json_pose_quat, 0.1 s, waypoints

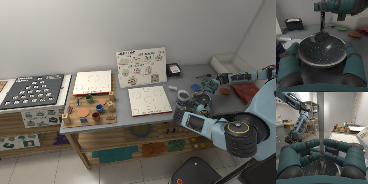R 401 -211 164, 14 99 1, 99 -14 0, 4, tips 19 -11 108, 19 10 108, -19 10 108, -19 -10 108. L 374 -194 51, 61 -77 -21, -79 -62 0, 112, tips 19 66 132, 19 -66 131, -19 -66 131, -19 66 131. Base. Camera 102 667 918, 53 -45 -72, -63 -78 2
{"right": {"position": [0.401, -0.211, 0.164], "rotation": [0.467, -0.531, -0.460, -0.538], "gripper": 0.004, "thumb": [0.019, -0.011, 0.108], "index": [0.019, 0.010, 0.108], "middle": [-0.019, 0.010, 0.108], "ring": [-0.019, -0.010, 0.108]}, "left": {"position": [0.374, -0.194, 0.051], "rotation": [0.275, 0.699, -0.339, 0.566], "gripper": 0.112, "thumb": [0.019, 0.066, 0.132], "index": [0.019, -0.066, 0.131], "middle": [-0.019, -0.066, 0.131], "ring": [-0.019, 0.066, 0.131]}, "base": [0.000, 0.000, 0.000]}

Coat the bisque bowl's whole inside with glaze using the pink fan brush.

{"right": {"position": [0.415, -0.229, 0.143], "rotation": [0.466, -0.530, -0.460, -0.539], "gripper": 0.000, "thumb": [0.019, -0.005, 0.104], "index": [0.019, 0.002, 0.102], "middle": [-0.019, 0.001, 0.100], "ring": [-0.019, -0.002, 0.102]}, "left": {"position": [0.374, -0.194, 0.049], "rotation": [0.275, 0.700, -0.339, 0.565], "thumb": [0.018, 0.065, 0.131], "index": [0.019, -0.065, 0.132], "middle": [-0.019, -0.067, 0.131], "ring": [-0.019, 0.067, 0.131]}}
